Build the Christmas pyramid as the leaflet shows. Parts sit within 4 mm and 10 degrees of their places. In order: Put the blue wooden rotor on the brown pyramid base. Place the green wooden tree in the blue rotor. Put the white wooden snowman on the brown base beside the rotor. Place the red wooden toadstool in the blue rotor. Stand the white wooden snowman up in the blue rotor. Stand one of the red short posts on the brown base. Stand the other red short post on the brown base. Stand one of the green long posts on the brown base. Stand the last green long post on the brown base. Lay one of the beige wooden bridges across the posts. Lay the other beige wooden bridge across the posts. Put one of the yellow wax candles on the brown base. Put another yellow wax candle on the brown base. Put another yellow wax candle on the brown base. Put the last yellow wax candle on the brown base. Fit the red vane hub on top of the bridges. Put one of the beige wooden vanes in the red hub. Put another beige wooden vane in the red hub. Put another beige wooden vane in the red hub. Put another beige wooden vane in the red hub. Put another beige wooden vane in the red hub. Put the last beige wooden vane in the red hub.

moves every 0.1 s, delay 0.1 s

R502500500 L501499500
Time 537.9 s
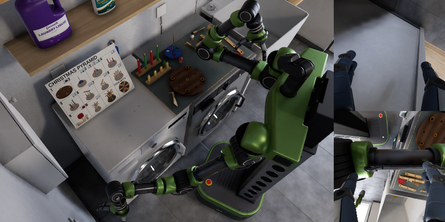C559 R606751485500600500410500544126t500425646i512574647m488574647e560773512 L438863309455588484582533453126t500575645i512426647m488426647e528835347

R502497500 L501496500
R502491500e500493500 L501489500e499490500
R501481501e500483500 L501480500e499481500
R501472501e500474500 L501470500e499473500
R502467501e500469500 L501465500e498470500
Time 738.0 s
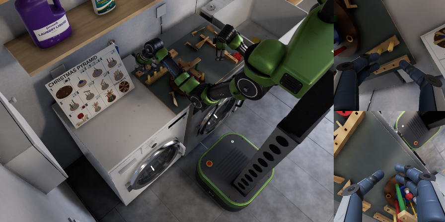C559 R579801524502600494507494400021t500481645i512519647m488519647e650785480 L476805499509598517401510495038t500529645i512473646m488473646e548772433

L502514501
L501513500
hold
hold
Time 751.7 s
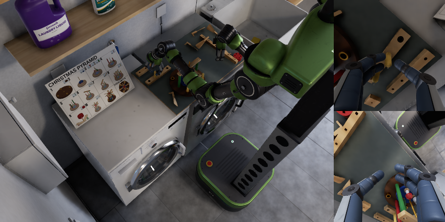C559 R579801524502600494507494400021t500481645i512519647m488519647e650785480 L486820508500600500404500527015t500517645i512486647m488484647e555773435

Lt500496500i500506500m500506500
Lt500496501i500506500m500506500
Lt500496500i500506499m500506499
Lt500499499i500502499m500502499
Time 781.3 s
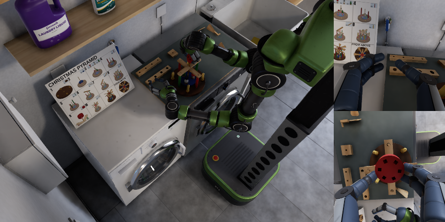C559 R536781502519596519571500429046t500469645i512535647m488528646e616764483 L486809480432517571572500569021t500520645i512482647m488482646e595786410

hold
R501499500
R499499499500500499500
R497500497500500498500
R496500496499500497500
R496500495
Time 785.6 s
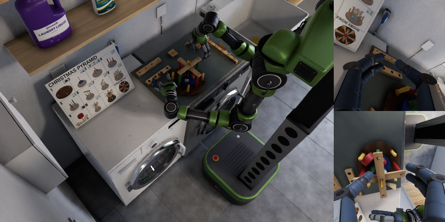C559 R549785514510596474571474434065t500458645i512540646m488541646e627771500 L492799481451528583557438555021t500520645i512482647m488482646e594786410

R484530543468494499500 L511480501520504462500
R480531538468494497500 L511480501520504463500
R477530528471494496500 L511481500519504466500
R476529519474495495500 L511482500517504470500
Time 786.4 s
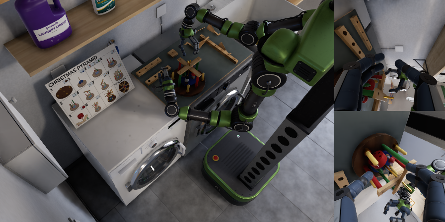C559 R537801530523566429572439467065t500458645i512540646m488541646e612751521 L498788482474520594505403522021t500520645i512482647m488482646e597786410

hold
hold
hold
hold
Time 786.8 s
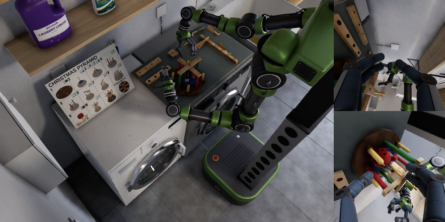C559 R534804529524562425572437471065t500458645i512540646m488541646e608744524 L499786482477517596496402517021t500520645i512482647m488482646e598786409

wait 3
Re499502501 Le500504500
Re500506501 L502498500e500507500
Re500511500 Le500511500
R502498499e501514500 Le500514500
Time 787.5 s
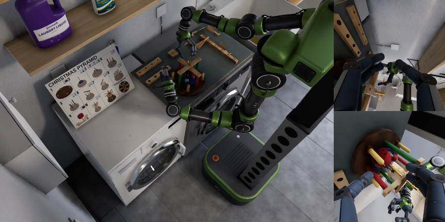C559 R534805529524562425572437471065t500458645i512540646m488541646e608746524 L499786482476517596496402517021t500520645i512482647m488482646e598787409

Re501517500 Le500516500
Re500519500 Le500518500
Re500521500 Le499522500
Re500523501 Le499524500
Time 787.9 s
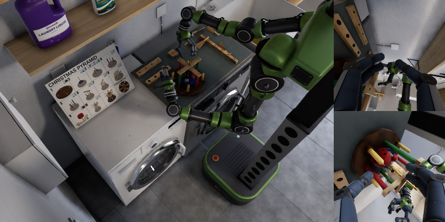C559 R534805529524562425572437471065t500458645i512540646m488541646e609750523 L499786482477518596496402517021t500520645i512482647m488482646e598791409

Re499525501 Le498526500
Re499525501 Le498528500
Re498525502 Le497529501
R501498500e498525502 Le496529501
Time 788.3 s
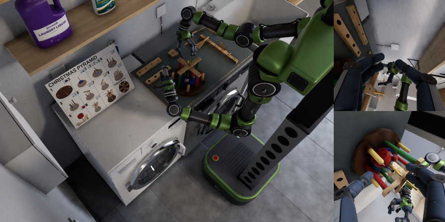C559 R534805529524562425572437471065t500458645i512540646m488541646e609758523 L499786482477518596496402517021t500520645i512482647m488482646e598798409

Re497524502 Le495529501
Re497523503 Le495529501
Re496522503 Le494529501
Re496522503 Le493529501
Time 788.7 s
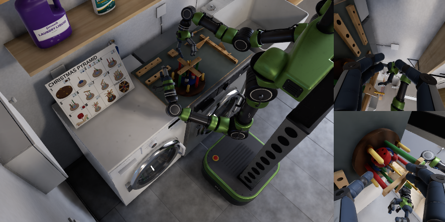C559 R534804529524562425572437470065t500458645i512540646m488541646e609768524 L499786482476518596496402517021t500520645i512482647m488482646e597809409

Re496522503 Le493529502
Re496521503 Le492529502
Re496521503 Le491529502
Re495520503 Le490529502
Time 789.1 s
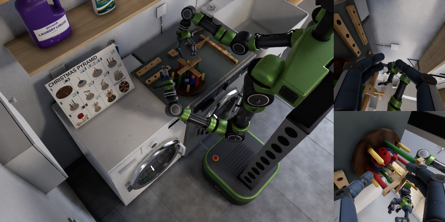C559 R534804529524562425572437471065t500458645i512540646m488541646e608774524 L499786482476518596496402517021t500520645i512482647m488482646e595816410

Re495520504 Le490529502
Re495519504 Le489529502
R502500499e495519504 Le488528503
Re495516503 Le489525502
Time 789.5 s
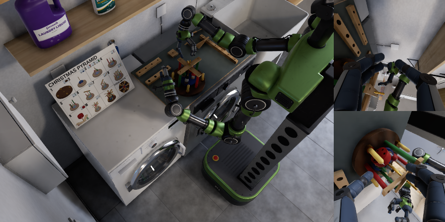C559 R534804529523562425572437471065t500458645i512540646m488541646e607780525 L499786482476518596496402517021t500520645i512482647m488482646e592825410

Re496512503 Le490520502
Re496509503 Le493516502
R502500500 L502500499
Re498504502 Le496509501
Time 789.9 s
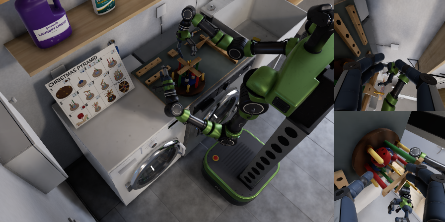C559 R534804529524562425572437471065t500458645i512540646m488541646e606785525 L499786482476518596496402517021t500520645i512482647m488482646e589832411

hold
hold
hold
hold
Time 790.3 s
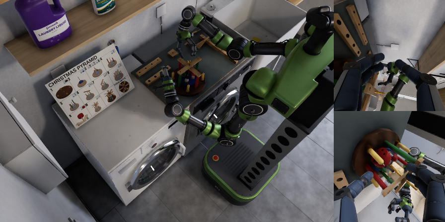C559 R534804529524562425572437471065t500458645i512540646m488541646e605787526 L499786482476517596496402517021t500520645i512482647m488482646e588834411

R501503498495498502500
R500506495491497505500
R499509493487495507500
R498511492485494509500
R498512492483493510500
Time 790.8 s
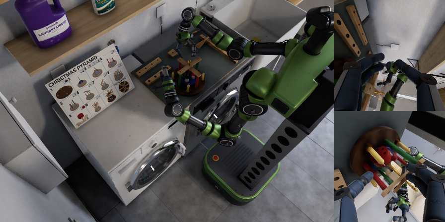C559 R534806528524557422575438477065t500458645i512540646m488541646e606787526 L499786482476517596496402517021t500520645i512482647m488482646e588834411

R498512492483493510500
R499512492484493510500
R501512492486494509500
R502513493490496506500
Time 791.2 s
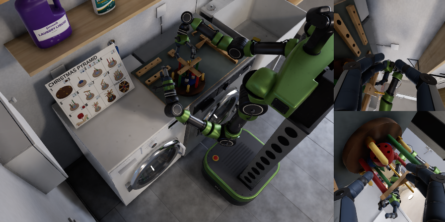C559 R533809525525545414582442494065t500458645i512540646m488541646e607787528 L499786482476517596496402517021t500520645i512482647m488482646e588834411

R504514493
R506515493
R507516493
R507516494
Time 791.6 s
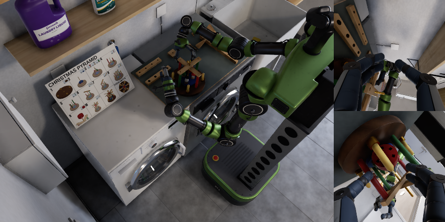C559 R533813523526539412584446502065t500458645i512540646m488541646e607788528 L499786482476517596496402517021t500520645i512482647m488482646e588834411

R507516495
R507515495
R507513495
R505509496
